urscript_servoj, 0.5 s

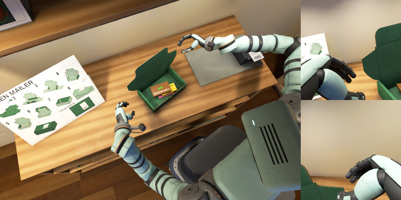R joints 56 73 -47 115 50 -39 128, 583 -167 1009, 30 81 -50, 94 -35 0, 29, tips 13 19 105, 17 60 105, 3 61 106. L joints 32 14 19 128 81 -119 70, 499 207 995, 20 -58 -79, -98 -6 -20, 31, tips 13 -18 104, 18 -61 105, 3 -61 105. Torso joints 212. Base. Camera 233 273 1826, 27 -18 -94, -62 -78 -3
servoj([0.9829, 1.2781, -0.8288, 2.0127, 0.8642, -0.6743, 2.2397]) # right
rq_move(163) # right
set_thumb([0.013, 0.019, 0.105]) # right
set_index([0.017, 0.060, 0.105]) # right
set_middle([0.003, 0.061, 0.106]) # right
servoj([0.5613, 0.2517, 0.3301, 2.2426, 1.4151, -2.0836, 1.2143]) # left
rq_move(158) # left
set_thumb([0.013, -0.018, 0.104]) # left
set_index([0.018, -0.061, 0.105]) # left
set_middle([0.003, -0.061, 0.105]) # left
set_torso([0.212])
set_base([0.000, 0.000, 0.0000])

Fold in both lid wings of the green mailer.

servoj([0.9821, 1.2789, -0.8282, 2.0140, 0.8636, -0.6736, 2.2400]) # right
rq_move(164) # right
set_middle([0.003, 0.060, 0.105]) # right
servoj([0.6247, 0.2188, 0.2257, 2.0511, 1.1041, -1.6972, 1.4747]) # left
rq_move(156) # left
set_index([0.018, -0.060, 0.105]) # left
set_base([0.000, 0.000, 0.0003])
